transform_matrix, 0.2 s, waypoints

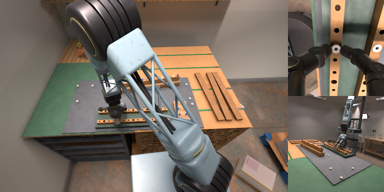R 477 315 89, 0 1 -100, 100 -7 0, 13, tips 0 -19 176, 30 111 168, 0 17 179, -30 111 168. Camera 14 196 939, 60 -7 -80, -11 -99 0
matrix: 0.071 0.998 -0.001 0.477 0.997 -0.071 0.005 0.315 0.005 -0.001 -1.000 0.089; gripper: 0.013; thumb: 0.000 -0.019 0.176; index: 0.030 0.111 0.168; middle: 0.000 0.017 0.179; ring: -0.030 0.111 0.168

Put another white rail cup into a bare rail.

matrix: 0.070 0.997 -0.011 0.477 0.998 -0.070 0.008 0.315 0.007 -0.011 -1.000 0.087; gripper: 0.016; thumb: 0.000 -0.021 0.177; middle: 0.000 0.018 0.179
